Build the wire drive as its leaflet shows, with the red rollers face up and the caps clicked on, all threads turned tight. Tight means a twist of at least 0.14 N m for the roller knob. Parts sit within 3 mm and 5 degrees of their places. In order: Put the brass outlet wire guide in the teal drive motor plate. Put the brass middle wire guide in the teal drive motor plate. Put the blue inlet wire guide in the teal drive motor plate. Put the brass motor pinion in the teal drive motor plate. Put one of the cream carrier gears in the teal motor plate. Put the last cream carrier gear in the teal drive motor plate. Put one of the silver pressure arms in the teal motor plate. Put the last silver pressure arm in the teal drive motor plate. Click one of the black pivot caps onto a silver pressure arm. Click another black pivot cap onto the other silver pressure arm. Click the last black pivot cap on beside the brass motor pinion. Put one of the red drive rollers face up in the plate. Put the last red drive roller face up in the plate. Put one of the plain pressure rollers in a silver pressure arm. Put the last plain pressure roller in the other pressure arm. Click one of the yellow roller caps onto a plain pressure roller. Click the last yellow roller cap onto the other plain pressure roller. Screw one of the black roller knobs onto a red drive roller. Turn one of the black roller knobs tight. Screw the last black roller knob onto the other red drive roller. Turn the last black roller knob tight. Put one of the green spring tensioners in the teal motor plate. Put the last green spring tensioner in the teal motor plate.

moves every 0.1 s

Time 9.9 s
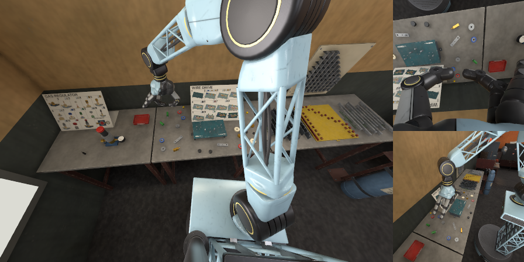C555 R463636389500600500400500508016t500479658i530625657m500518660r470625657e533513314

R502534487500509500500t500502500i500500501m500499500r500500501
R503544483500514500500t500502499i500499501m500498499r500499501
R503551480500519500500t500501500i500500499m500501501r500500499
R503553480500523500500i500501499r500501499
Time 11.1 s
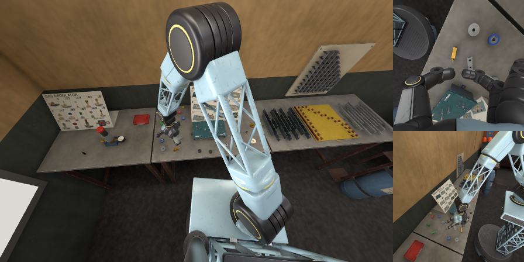C555 R466697366500600500445500584013t500481658i530622659m500517660r470622659e507528324

R502538488500512501500
R501532492501508501500
R500522495
R501513498
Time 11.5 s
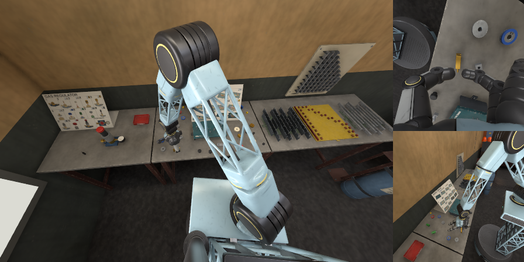C555 R467711362500600500456500590013t500481658i530622659m500517660r470622659e499536328

R501506500500500500500
hold
hold
R500500500
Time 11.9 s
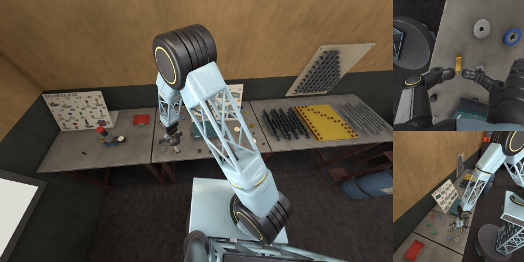C555 R467713362500600500456500590013t500481658i530622659m500517660r470622659e499537329

hold
hold
hold
R500506500
R499513500
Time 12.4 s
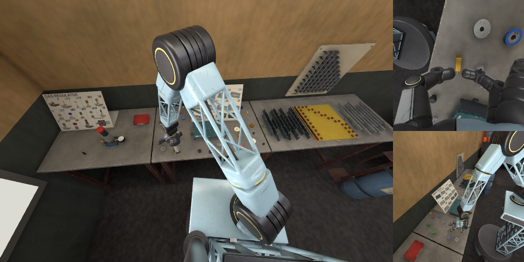C555 R466714362500600500456500590013t500481658i530622659m500517660r470622659e498538329

R499517500
R499515500
R500511500
R500507500
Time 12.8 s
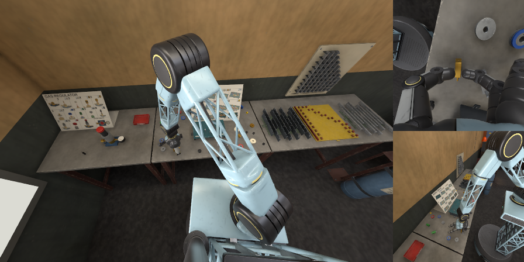C555 R466720362500600500456500590013t500481658i530622659m500517660r470622659e495543332

R500504500
hold
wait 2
Rt500503500i500503498m500496500r500503498
Rt500505500m500495500
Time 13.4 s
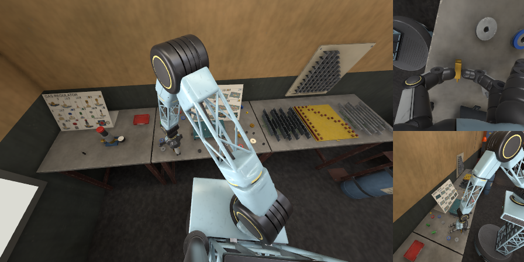C555 R466721362500600500456500590010t500482658i530623658m500515660r470623658e495544332

Rm500495500
Rt500500499m500498499
Rt500502498i500497503m500495497r500497503
Ri500493506r500493506
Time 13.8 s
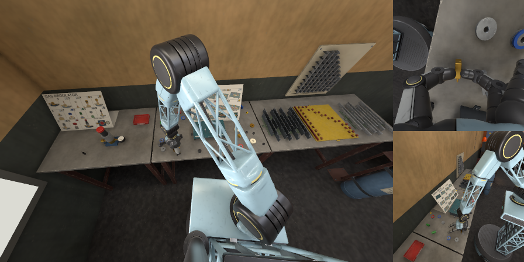C555 R466721362500600500456500590008t500483658i530623658m500514660r470623658e495543332

R500497500t500503498m500495497
R500490500t500503499m500495498
R502480500500505500500i500496503r500495503
R506469502500513500500t500504498i500494504m500495498r500494504
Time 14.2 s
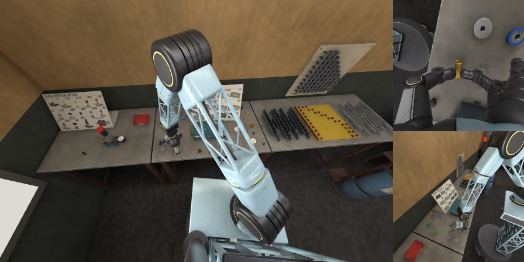C555 R467715362500600500461500592007t500483658i530616664m500513660r470615664e497540330

R512463506500521500500t500505498i500494505m500494497r500493505
R522463510500529500500t500505497i500493505m500493496r500494504
R530468514500535500500t500506497m500492496r500493505
R534476516499538500500i500498501m500491495r500493504
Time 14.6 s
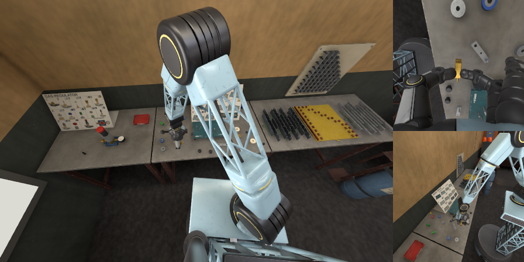C555 R476701367499600501504499600007t500483658i530608670m500513660r470607670e504529323

R535484517499540499500t500507496i500497501m500490495r500493504
R536490518499541499500i500496502m500489494r500495503
R535493517500542500500t500508496i500493504m500488494r500494503
R536495516500543500500i500492504r500494503
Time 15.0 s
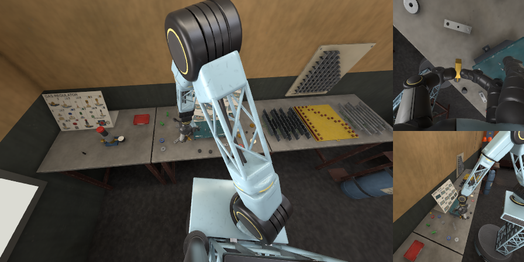C555 R491697374499600500561501580006t500483658i530603672m500513660r470600674e508526321

R535496516500543499500
R533496516500543499500t500508495i500494503r500496502
R533496516500543499500
R534496516500543499500
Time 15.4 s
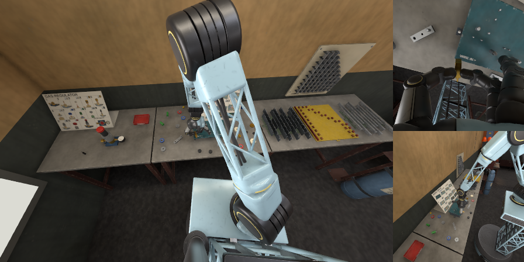C555 R505695381500600499596501528006t500484659i530597676m500513661r470596676e508526322

R533496516501543499500i500498501
R533496516500542499500
R534497516500542500500
R535497517500543500500
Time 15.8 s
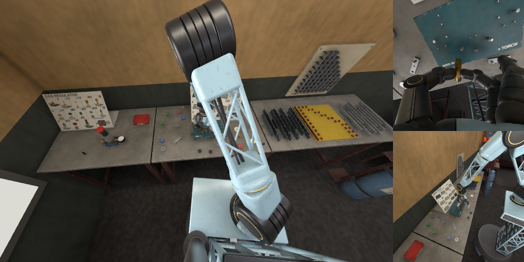C555 R519694388499600499594501466006t500484659i530595676m500513661r470595676e507528324

R535496517501542499500
R535496517500541499500
R538497518500540499500
R541499519500539499500
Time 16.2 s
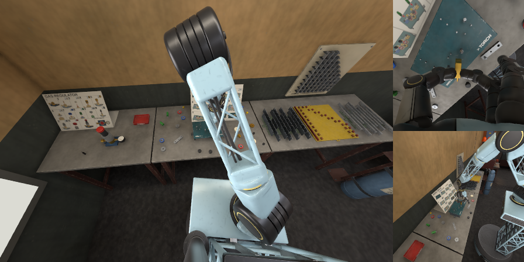C555 R535693395500600500558500418006t500484659i530595676m500513661r470595676e506532328

R540501519501536499500e497517518
R538504518501531500500e499518520
R533509516500525500500e502519522
R526514512500519500500
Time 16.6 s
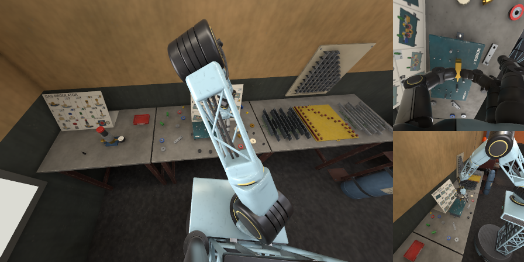C555 R549695403500600500519500402006t500484659i530595676m500513661r470595676e506540337

R516516507500512499500
R507513502501505499500
R501508500
R500503499
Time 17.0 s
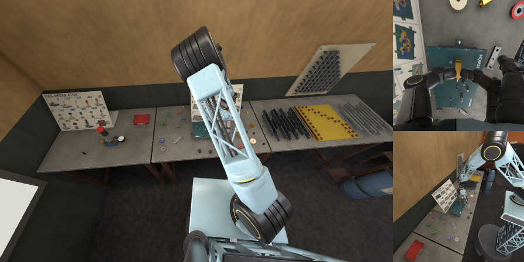C555 R552700404500600500511500401006t500484659i530595676m500513661r470595676e506545342

R500501500500500500500
R500501500
hold
hold
hold
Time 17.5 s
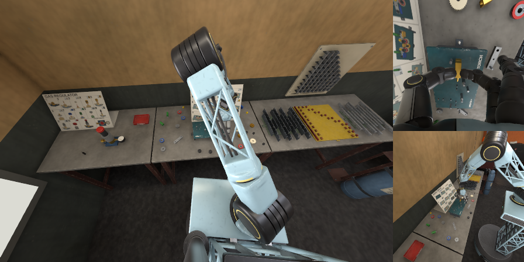C555 R552701404500600500511500401006t500484659i530595676m500513661r470595676e506545342

R500500500500501500500
hold
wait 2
R500500499
R499502499501501500500
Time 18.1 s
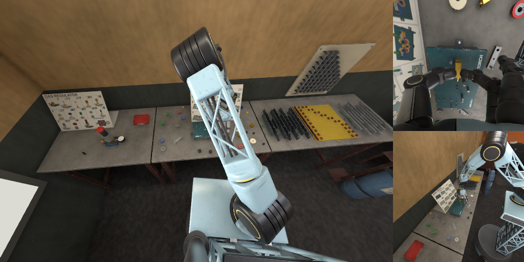C555 R552701404500600500510500401006t500484659i530595676m500513661r470595676e506545342

R499504499
R500505500
R500505500
R500505500
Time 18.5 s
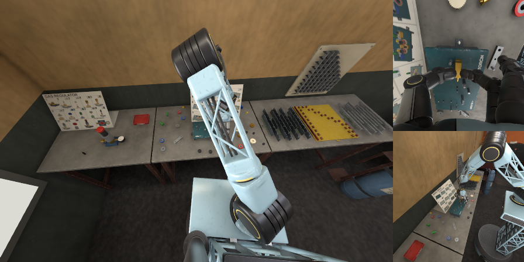C555 R552703404500600501509501400006t500484659i530595676m500513661r470595676e506546343

R500505500
R500505500
R500504500
hold
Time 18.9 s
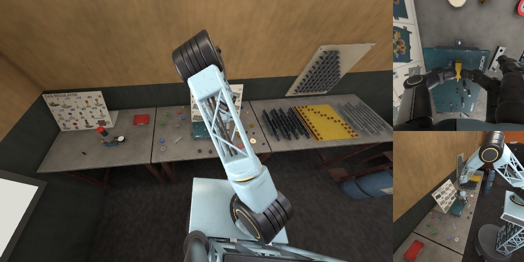C555 R552705404500600501509501400006t500484658i530595676m500513660r470595676e506547344

hold
Rt500504497m500494497
Rt500500501m500499500
Rt500499500m500501500
R500500500
Rt500498500m500502500
R501497500t500498500m500502500
R501492499500499500500t500497500i500510495m500503500r500510495
R503487499500497500500t500499500i500517491r500517491
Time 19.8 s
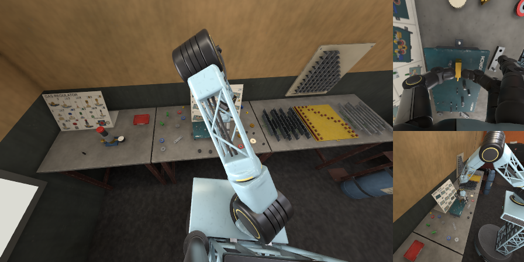C555 R552704404500600501509501400010t500482659i530596676m500515660r470595676e507546343

R512487497499487500500i500517490r500517490
R523491495498476499500t500500499i500515489r500515489
R531497493498465499500i500512490r500512491
R532502492497458500500i500510492r500510492
